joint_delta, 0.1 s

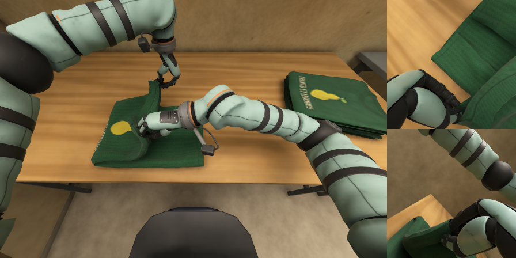R joints 73 36 -50 123 84 -50 17, 383 113 125, 0 53 -85, 0 85 53, 0, tips 14 38 102, 17 49 105, 4 46 104. L joints 110 41 -77 71 137 -115 2, 592 107 124, 0 62 -78, 0 78 62, 0, tips 12 -35 103, 15 -48 105, 3 -46 104. Torso joints 136. Base. Head 0 42. Camera 218 -6 426, 53 0 -85, 0 -100 0

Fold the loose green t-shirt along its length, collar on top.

R500500500500500500500501t502514494i500486495m501498498 Lt503484493i501514494m500505497 B500498500 E500500
